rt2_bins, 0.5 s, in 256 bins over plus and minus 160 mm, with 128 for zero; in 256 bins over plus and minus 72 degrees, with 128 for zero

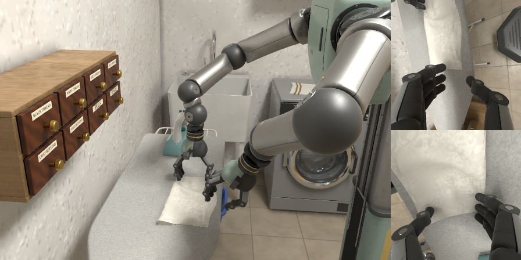R 486 -112 898, 3 0 -100, 99 -14 3, 81, tips 0 -53 145, 23 46 147, 0 46 147, -23 46 147. L 381 168 982, 45 -27 -85, -83 23 -51, 39, tips 0 29 145, 23 -28 147, 0 -28 146, -23 -28 147. Camera 370 1085 1546, 8 -93 -37, -100 -10 1

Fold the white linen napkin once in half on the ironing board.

0 128 128 126 128 128 128 64 128 126 128 128 132 128 128 133 127 128 131 128 128 128 128 128 128 128 174 128 128 128 128 128 128 128 128 128 128 128 128
